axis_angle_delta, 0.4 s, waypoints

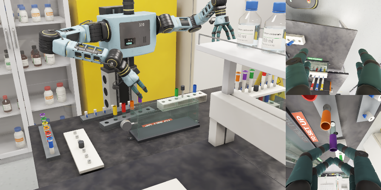R 414 -153 127, 10 57 -82, -97 22 3, 12, tips 19 -14 131, 19 14 131, -19 6 128, -19 -6 128. L 340 461 293, 26 0 -97, 0 100 0, 112, tips 19 66 131, 19 -66 131, -19 -66 131, -19 66 131. Base. Camera 1462 -810 615, -78 49 -38, 54 84 -3

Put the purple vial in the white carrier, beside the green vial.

right position: -0.1 15.9 3.2; rotation: -0.35 0.23 0.91 0.6; gripper: 0.0; thumb: 0.0 0.8 -0.3; index: 0.0 -1.4 -0.6; middle: 0.0 -0.6 -0.3; ring: 0.0 0.6 -0.3
left position: 0.0 0.1 0.0
base: 0.0 0.0 0.0
